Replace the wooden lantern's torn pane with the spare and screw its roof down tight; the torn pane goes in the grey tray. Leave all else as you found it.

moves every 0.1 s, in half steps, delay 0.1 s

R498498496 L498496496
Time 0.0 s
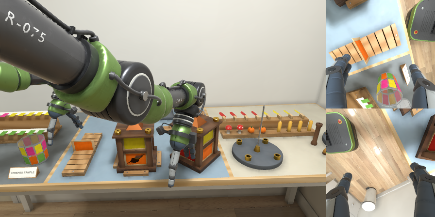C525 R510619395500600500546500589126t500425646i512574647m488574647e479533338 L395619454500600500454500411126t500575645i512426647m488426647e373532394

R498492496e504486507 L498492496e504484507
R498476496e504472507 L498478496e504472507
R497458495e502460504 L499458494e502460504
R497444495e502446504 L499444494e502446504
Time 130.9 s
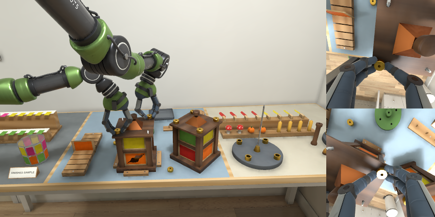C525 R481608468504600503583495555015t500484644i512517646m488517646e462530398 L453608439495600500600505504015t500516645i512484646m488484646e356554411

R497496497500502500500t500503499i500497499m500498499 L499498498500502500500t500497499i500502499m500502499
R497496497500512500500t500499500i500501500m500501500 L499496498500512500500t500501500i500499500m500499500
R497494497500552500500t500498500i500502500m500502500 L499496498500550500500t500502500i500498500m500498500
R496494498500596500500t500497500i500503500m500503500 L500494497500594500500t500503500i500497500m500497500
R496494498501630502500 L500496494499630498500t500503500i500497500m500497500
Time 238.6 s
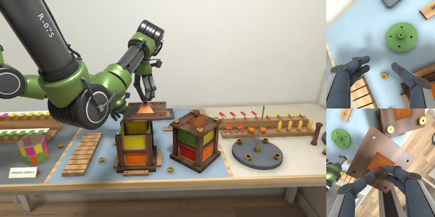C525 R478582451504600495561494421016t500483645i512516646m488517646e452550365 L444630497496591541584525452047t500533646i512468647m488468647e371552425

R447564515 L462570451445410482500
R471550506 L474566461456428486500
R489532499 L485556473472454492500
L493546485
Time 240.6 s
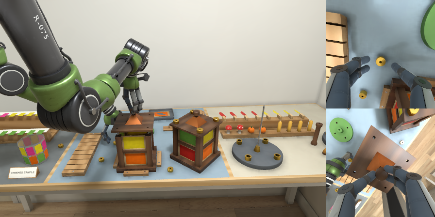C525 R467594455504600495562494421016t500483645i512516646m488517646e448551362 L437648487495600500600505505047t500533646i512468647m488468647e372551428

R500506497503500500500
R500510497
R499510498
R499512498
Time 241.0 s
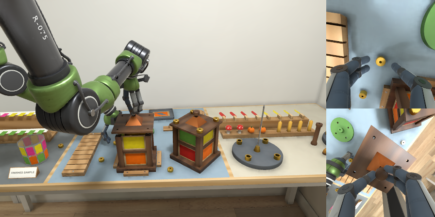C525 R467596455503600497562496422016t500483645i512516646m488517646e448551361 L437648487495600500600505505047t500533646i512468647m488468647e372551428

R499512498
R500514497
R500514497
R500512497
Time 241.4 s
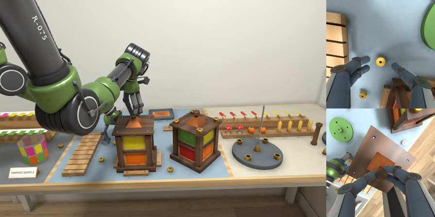C525 R467598455503600497562496421016t500483645i512516646m488517646e447551361 L437648487495600500600505505047t500533646i512468647m488468647e372551428

R499510498
R499508498
hold
R500506497
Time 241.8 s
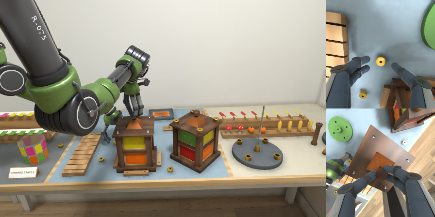C525 R467599455503600497562496421016t500483644i512516646m488517646e447551361 L437648486495600500600505505047t500533646i512468647m488468647e372551428

hold
hold
hold
R500498497500498500500t500518492i500486495m500484494
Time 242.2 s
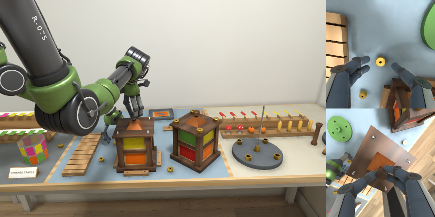C525 R467600455503600497562496421016t500483644i512516646m488517646e447551361 L437648487495600500600505505047t500533646i512468647m488468647e372551428

Rt500506498i500495499m500495499
Rt500499500i500501500m500501500
R499498498t500498500i500502500m500502500
Rt500498500i500503500m500503500
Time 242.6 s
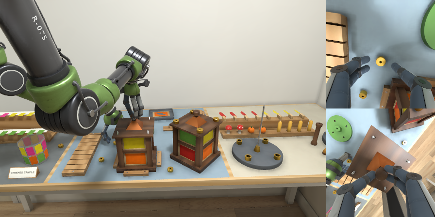C525 R467600455503600497562495422020t500481645i512518646m488519646e447551361 L437648487495600500600505505047t500533646i512468647m488468647e372551428

Rt500497500i500504500m500504500
R499496498t500487500i500515500m500513500
R499492498i500513500m500511500
R500474497t500491500i500509500
R503456495500502500500
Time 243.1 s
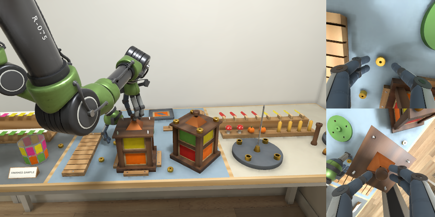C525 R467600455503600497562496422041t500470645i512529647m488529646e447551361 L437648487495600500600505505047t500533646i512468647m488468647e372551428

R519446486500516500500
R543452473500532500500
R573482455500554500500
R595514444500570500500
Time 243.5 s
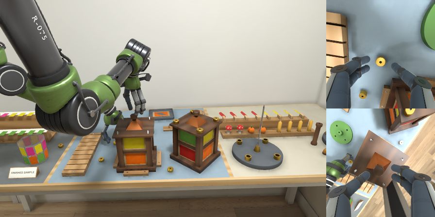C525 R471592452503600497554496416047t500467645i512532647m488532646e448551359 L437648487495600500600505505047t500533646i512468647m488468647e372551428

R605550438500576500500
R604574439500576500500
R593596446499568498500
R583612452499560498500
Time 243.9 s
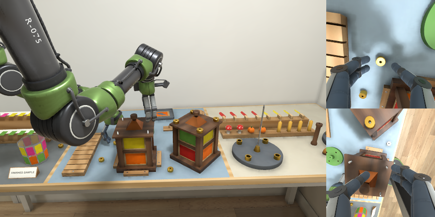C525 R487600443500600496517496402047t500467645i512532647m488532646e448553353 L437648486495600500600505505047t500533646i512468647m488468647e372551428

R568624459499550498500
R558632466499542498500
R545640472500534497500
R533642480502526499500
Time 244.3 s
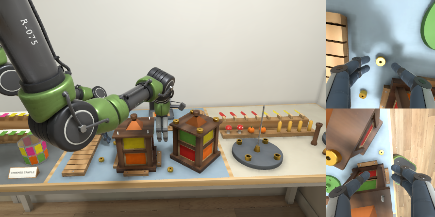C525 R497617438499600495492495400047t500467645i512532647m488532646e448553352 L437648486495600500600505505047t500533646i512468647m488468647e372551428

R521636484502518499500
R512622490 L499498498
R505598493
R502572496
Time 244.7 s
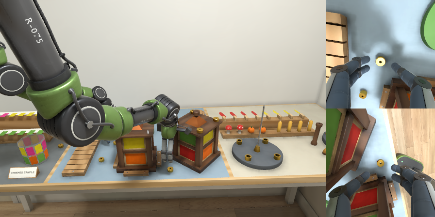C525 R502639435498600495480495402047t500467645i512532647m488532646e451552355 L437648486495600500600505505047t500533646i512468647m488468647e372551428

R499542496
hold
hold
R499500498
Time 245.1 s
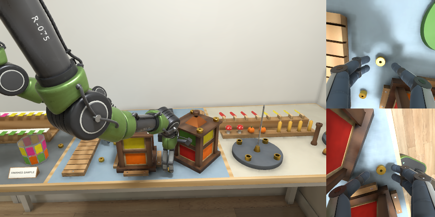C525 R502648435499600495480495402047t500467645i512532647m488532646e454551358 L437648487495600500600505505047t500533646i512468647m488468647e372551428

hold
hold
R500510500t500503500i500496500m500496500 L501510502t500495500i500505500m500504500
R500522500t500511500i500488500m500489500 L501520502499500498500t500488500i500513500m500512500
R500524500i500488500m500489500 L501522502t500487500m500512500
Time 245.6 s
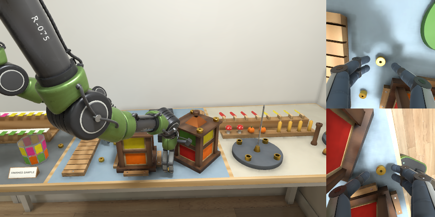C525 R502648435499600495480495402046t500468645i512531647m488531646e454551359 L437648487495600500600505505046t500532646i512469647m488469647e372551428

R500518500t500511500i500488500m500489500 L501518502t500488500i500513500m500512500
Rt500501500i500498500m500499500 Lt500496499i500504499m500503499
R499504498t500510497i500492497m500492498 L499504498t500488495i500510496m500509497
Rt500504501i500496500m500496501 Lt500481491i500516493m500515494
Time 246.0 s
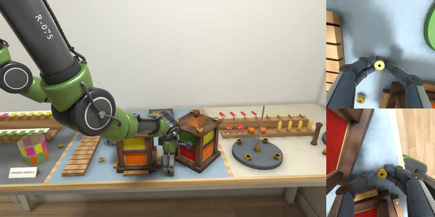C525 R502652435499600495480495402022t500479645i512519647m488520646e456550361 L438652487495600499600505505019t500518646i512482647m488482647e374550431

Rt500502501 Lt500483493i500514495m500513496
Rt500503499i500497499m500497499 Lt500484493i500515495m500513496
Rt500514493i500489495m500489495 Lt500484493m500513495
Rt500523488i500482492m500482492 Lt500483493i500516494m500514495
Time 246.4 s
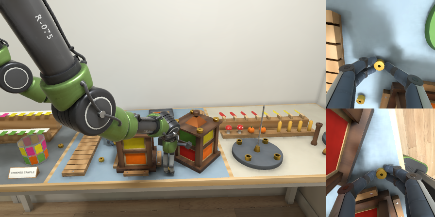C525 R502652435499600495480495402018t500482645i512516647m488517647e456550361 L437652487495600499600505505015t500516644i512483646m488484646e374550431

Rt500523488i500482492m500482492
Rt500523489i500481492m500480491 Lt500482492i500517493m500514494
Rt500522490 Lm500515494
R499496498t500516493i500485494m500483493 L499496498t500481492
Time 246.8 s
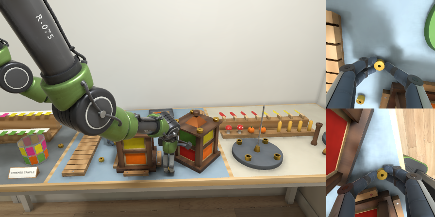C525 R502652435499600495480495402014t500485643i512515646m488517646e456550361 L438652487495600499600505505015t500516644i512483646m488484646e374550431

R499492498t500514494i500487495m500485494 L499492498t500481491i500518493
R499474498 L499476498m500516494
R499450498 L499454498
R496418498500496500500 L499424496t500480490i500519492m500517493
